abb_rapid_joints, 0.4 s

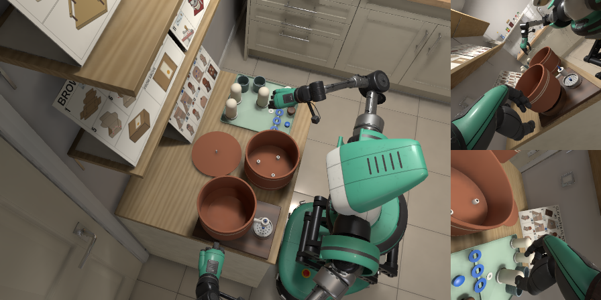R joints 136 97 -90 138 78 -82 3, 430 -341 191, 24 -43 -87, 87 48 0, 28, tips 15 17 124, 15 77 126, 6 44 74, -10 40 66, -21 39 59. L joints 80 62 -24 82 120 -103 -60, 499 332 246, 19 -25 -95, -3 97 -26, 24, tips 15 -27 124, 24 -66 126, 7 -66 125, -10 -41 66, -22 -39 60. Torso joints 162. Base. Camera 396 550 1556, 12 -42 -90, -96 -27 0
T_ROB_R: MoveAbsJ [135.5,96.5,-90.4,138.3,78.0,-81.6,2.5], vmax, fine, tool0;
T_ROB_R: g_MoveTo 27.8;
T_ROB_R: Set_thumb [14.7,17.4,124.4];
T_ROB_R: Set_index [15.0,76.7,125.6];
T_ROB_R: Set_middle [6.1,43.8,74.2];
T_ROB_R: Set_ring [-9.7,39.8,65.7];
T_ROB_R: Set_little [-21.5,39.3,59.4];
T_ROB_L: MoveAbsJ [80.1,62.5,-24.1,81.5,119.9,-103.4,-60.3], vmax, fine, tool0;
T_ROB_L: g_MoveTo 23.8;
T_ROB_L: Set_thumb [15.3,-27.3,124.5];
T_ROB_L: Set_index [24.2,-66.3,125.5];
T_ROB_L: Set_middle [6.5,-66.1,125.3];
T_ROB_L: Set_ring [-9.9,-40.7,66.3];
T_ROB_L: Set_little [-21.5,-38.6,60.0];
Set_torso [162.4];
Set_base [0.0,0.0,0.0];

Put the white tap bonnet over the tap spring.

T_ROB_R: MoveAbsJ [141.4,107.2,-94.9,130.8,75.6,-83.5,-9.5], vmax, fine, tool0;
T_ROB_R: g_MoveTo 28.0;
T_ROB_R: Set_thumb [14.9,16.6,124.3];
T_ROB_R: Set_index [14.6,76.6,125.8];
T_ROB_R: Set_middle [6.0,43.7,74.2];
T_ROB_R: Set_little [-21.3,39.3,59.5];
T_ROB_L: MoveAbsJ [79.9,61.9,-23.3,81.4,119.3,-103.9,-60.0], vmax, fine, tool0;
T_ROB_L: g_MoveTo 24.5;
T_ROB_L: Set_thumb [15.4,-27.2,124.5];
T_ROB_L: Set_index [24.2,-66.7,125.5];
T_ROB_L: Set_middle [6.7,-66.8,125.3];
T_ROB_L: Set_ring [-9.9,-40.7,65.8];
T_ROB_L: Set_little [-21.3,-38.6,60.0];
Set_base [0.0,0.1,0.0];
